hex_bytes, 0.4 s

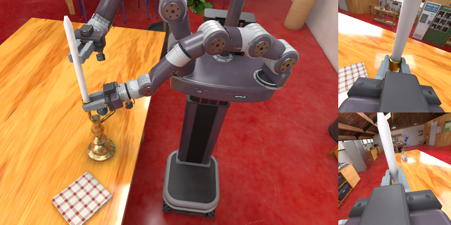R -248 413 597, -13 0 -99, -99 -1 13, 21. L -255 605 591, -94 25 -23, -24 -1 97, 30. Camera 871, 5 73 68, 100 -6 0

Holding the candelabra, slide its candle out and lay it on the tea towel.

83081881280E8047F3FF57E180081C800800800FFF
